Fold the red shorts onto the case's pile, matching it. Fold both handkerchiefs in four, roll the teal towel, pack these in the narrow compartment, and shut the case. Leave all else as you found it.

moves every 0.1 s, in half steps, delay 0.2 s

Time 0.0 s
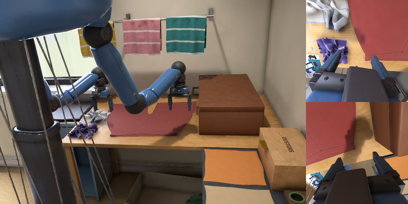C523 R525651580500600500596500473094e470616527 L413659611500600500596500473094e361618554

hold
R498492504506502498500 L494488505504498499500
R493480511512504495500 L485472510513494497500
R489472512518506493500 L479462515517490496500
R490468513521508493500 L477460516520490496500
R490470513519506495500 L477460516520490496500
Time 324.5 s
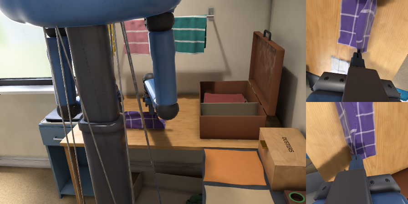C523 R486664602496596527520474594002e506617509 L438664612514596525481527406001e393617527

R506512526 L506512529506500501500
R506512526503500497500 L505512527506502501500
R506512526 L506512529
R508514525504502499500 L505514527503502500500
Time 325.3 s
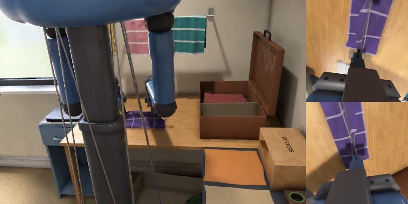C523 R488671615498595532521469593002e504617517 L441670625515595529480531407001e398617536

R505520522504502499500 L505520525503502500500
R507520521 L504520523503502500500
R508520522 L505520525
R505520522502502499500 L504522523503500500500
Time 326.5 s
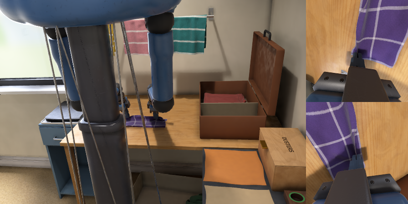C523 R491685626499594534522467592002e503617528 L444685637516594531479534408001e403616547

hold
hold
R500500500500500500510 L499500498500500500510
R501500502500500500518 L500500500500500500518
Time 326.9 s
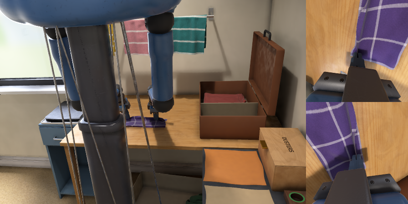C523 R491685626499594534522467592002e503617528 L444685637516594531479534408001e403616547

hold
R501498502502500499526 L499498498501500502525
R500496503 L499496498
R500494503500500500507 L500496500500500500532
R500494503
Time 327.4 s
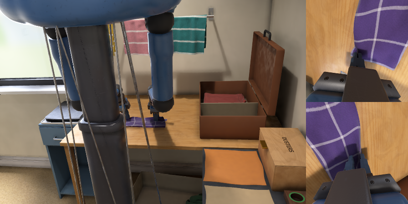C523 R491685627500594535522466592028e503617528 L443685637515594531479534408001e403616547

R501496504500500500507 L500498500500500500538
R501496504
R500494503500500500508 L502496499
R500494503 L502488499
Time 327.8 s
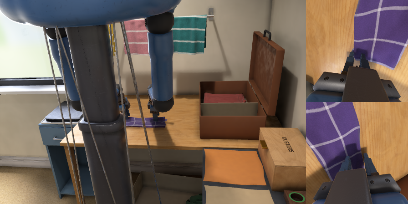C523 R491684627500594535522466592042e503616529 L443685637516594531479534408036e403616547

R500496503 L499480498
R501496502 L499476498
L500474500
R500498500 L499468496
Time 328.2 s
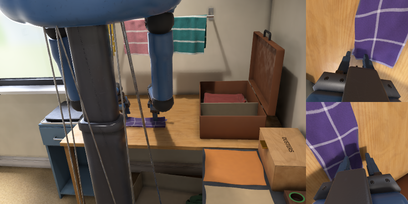C523 R491683628499594535522466592050e503616529 L443682637516594531479534408039e402616546

R500498500 L496464493
R500496500 L494460489
L494464489
L496478493
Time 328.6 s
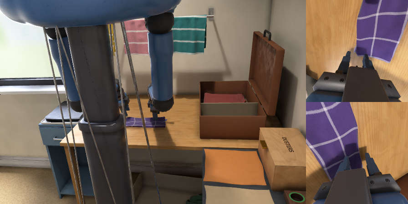C523 R491683628499594535522466592050e503616529 L443674636516594531479534408039e401617544

hold
hold
hold
R502482499 L509500498497486500500
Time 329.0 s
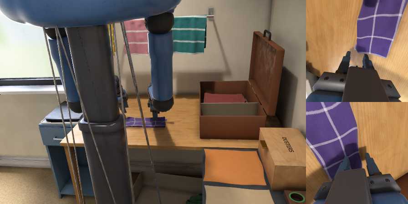C523 R491682628499594535522466592050e503616529 L442670635516594531479534408039e401617543

R504464499 L513502494493472498500
R512460495 L516502492492468496500
R518462490 L516502492493468498500
R527462483498498501500 L516502492493468498500
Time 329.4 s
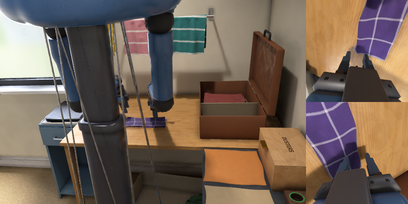C523 R492677628499594535522466592050e503617528 L445671634512595530495530405039e402617545

R538462477 L515502490492466496503
R545464470498496501500 L516500492492466496500
R550466466498496501500 L516500492493468498500
R554466465498496501500 L514502491493468498500
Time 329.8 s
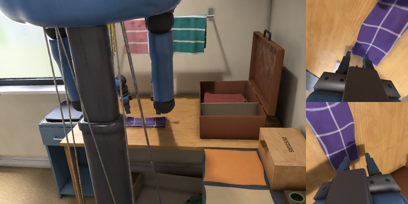C523 R499669624498594534521467592050e504617523 L448671632507596527517525405039e404616547

R554466465498496501500 L516502492492468496500
R553466464498496501500 L516502492492468496500
R552466465 L516502492493468498500
R554464465497496500500 L516502492493468498500
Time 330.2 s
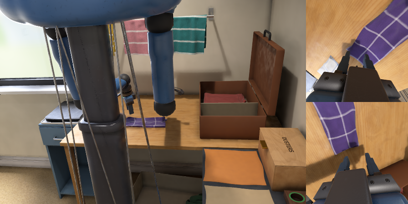C523 R511662616496594533518468593050e504617517 L451672630503597523541520411042e407616550

R550466466 L516502492493468495500
R530480480 L515502490492466496500
R509494495500500500500 L518500490493466498500
R500500500 L518502490493468498500
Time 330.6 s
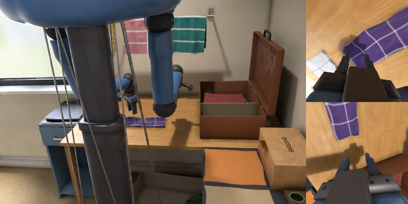C523 R522654609495595532516469594050e503617515 L455672628500598518562514423042e410615553

L515504490492468496503
L516500492492468496500
L518500490492468496500
L518502490492468496500
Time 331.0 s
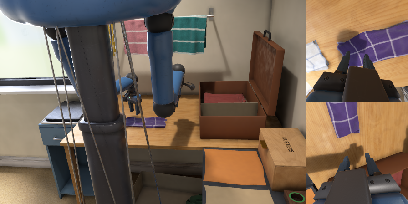C523 R522654609495595532516469594050e503617515 L459673627498599512580508441044e412614556

L516502492493468498500
L516502492493468498500
L518502490492468496500
L519504492495470497500
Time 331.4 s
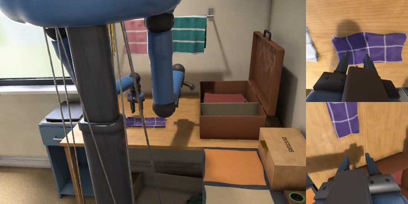C523 R522654609495595532516469594050e503617515 L463673625498600506592504462045e415613558

L519510492495474497500
L521520493496482498500
L522526495497490500500
L519530495
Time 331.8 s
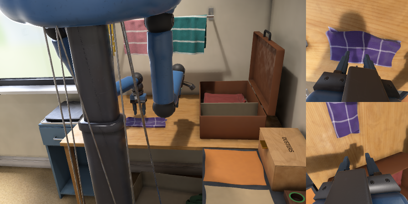C523 R522654609495595532516469594050e503617515 L467675623500600501598500482045e418612560

L515532496
L512528498
L507522499
L502518499
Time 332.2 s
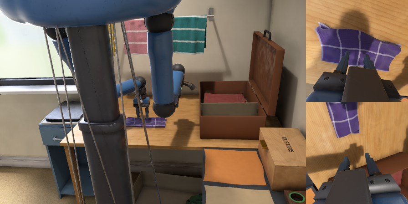C523 R522654609495595532516469594050e503617515 L471682622499600500599501485045e420611562

L500516500
L500510500
hold
hold
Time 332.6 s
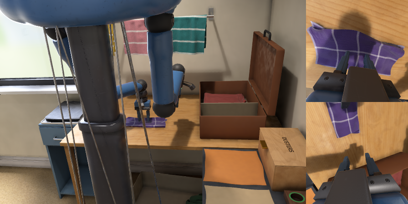C523 R522654609495595532516469594050e503617515 L471686622499600500599501485045e421610563

hold
L500500500
L500502500
L500504500
hold
L500502500
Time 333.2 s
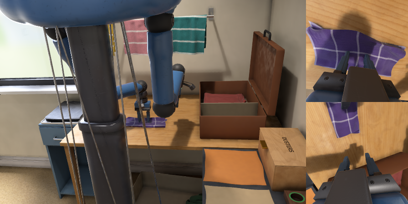C523 R522654609495595532516469594050e503617515 L471687622500600500599500485045e421610563

L500502500
L500504500
L500506500
hold
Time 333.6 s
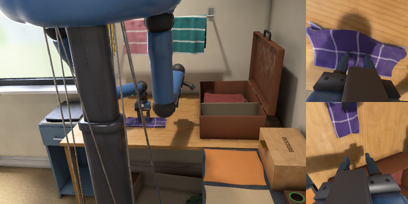C523 R522654609495595532516469594050e503617515 L471688622500600500599500485045e421610563

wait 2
L500500500
L500502500
L500502500
L500502500
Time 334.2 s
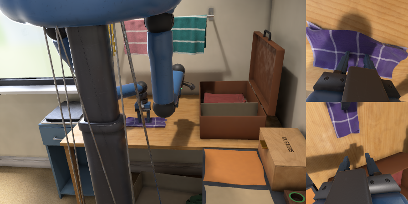C523 R522654609495595532516469594050e503617515 L471688622500600500599500485045e421610563

L500502500
L500502500
L499502498
L499504498
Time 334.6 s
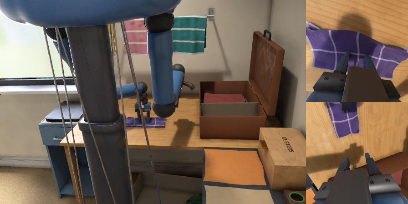C523 R522654609495595532516469594050e503617515 L471689622500600500599500485045e421610563

hold
hold
L499504498500500500495
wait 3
L500506500
hold
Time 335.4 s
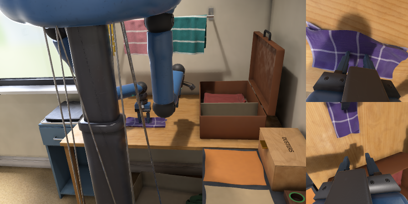C523 R522654609495595532516469594050e503617515 L471689622500600500599500485041e421610563

L499504498500500500495
hold
hold
L499506498
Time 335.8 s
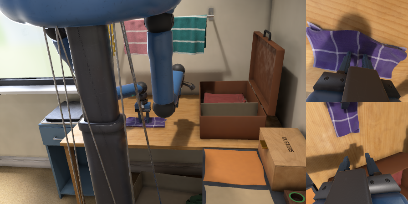C523 R522654609495595532516469594050e503617515 L472689622500600501599500485036e421610563

L499506498500500500494
hold
hold
L499504498
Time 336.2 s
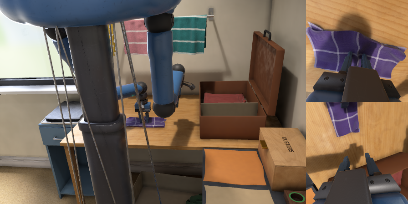C523 R522654609495595532516469594050e503617515 L472689622500600501599500485030e421610563

L499506498500500500495
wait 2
L499504498
L499506498498500501495
hold
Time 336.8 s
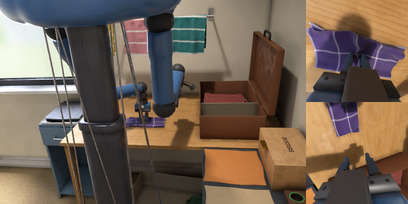C523 R522654608495595532516469594050e503617515 L472689622500600501599500485025e421610563

hold
hold
L499506498500500500494
hold
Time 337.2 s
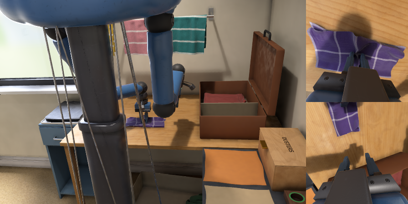C523 R522654608495595532516469594050e503617515 L472689622500600500599500485021e421610563

hold
hold
L499506498500500500492
L499506498500500500492
L499506498
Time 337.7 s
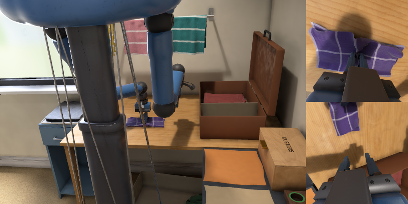C523 R522654608495595532516469594050e503617515 L472689622500600500599500485007e421610563

hold
hold
hold
hold
hold
hold
hold
hold
hold
hold
hold
hold
L499508498
hold
L499506498
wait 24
L499508498
hold
L499506498
hold
hold
hold
hold
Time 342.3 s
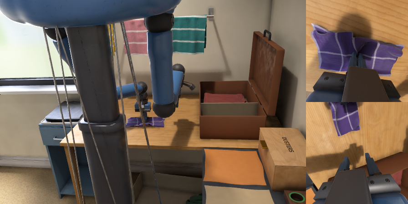C523 R522654609495595532516469594050e503617515 L472689622500600500599500485007e421610563

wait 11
L499504498
L499502498
L499500498
L499488498
L499474498
L500466500500500500495
L500464500
